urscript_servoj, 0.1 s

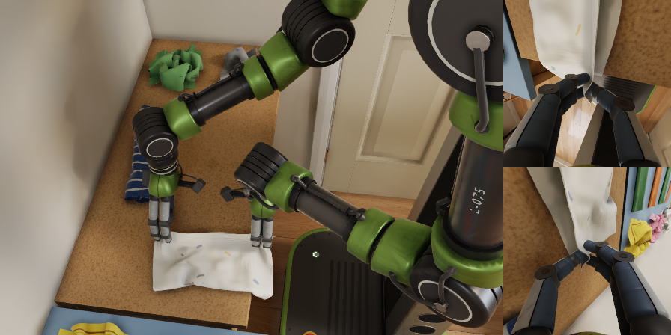R joints -29 19 55 2 -72 -61, 495 108 795, 0 67 -74, 0 74 67, 0, tips 0 -7 145, 12 4 148, -12 1 147. L joints -34 -19 100 18 -71 119, 288 94 795, 0 34 -94, -1 -94 -34, 0, tips 0 3 146, 12 -5 147, -12 -5 148. Torso joints 744. Base. Camera 223 535 1697, 10 -56 -82, -99 -14 -3
servoj([-0.5095, 0.3273, 0.9535, 0.0333, -1.2643, -1.0687]) # right
rq_move(255) # right
set_thumb([0.000, -0.007, 0.145]) # right
set_index([0.012, 0.004, 0.148]) # right
set_middle([-0.012, 0.001, 0.147]) # right
servoj([-0.5888, -0.3274, 1.7441, 0.3063, -1.2331, 2.0751]) # left
rq_move(255) # left
set_thumb([0.000, 0.003, 0.146]) # left
set_index([0.012, -0.005, 0.147]) # left
set_middle([-0.012, -0.005, 0.148]) # left
set_torso([0.744])
set_base([0.000, 0.000, 0.0000])

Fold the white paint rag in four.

servoj([-0.5082, 0.3304, 0.9438, 0.0334, -1.2574, -1.0705]) # right
set_thumb([0.000, 0.014, 0.133]) # right
set_index([0.012, -0.017, 0.137]) # right
set_middle([-0.012, -0.016, 0.137]) # right
servoj([-0.5937, -0.3244, 1.7376, 0.3057, -1.2285, 2.0788]) # left
rq_move(254) # left
set_thumb([0.000, -0.020, 0.132]) # left
set_index([0.012, 0.013, 0.138]) # left
set_middle([-0.012, 0.015, 0.138]) # left
set_base([0.000, 0.000, -0.0001])
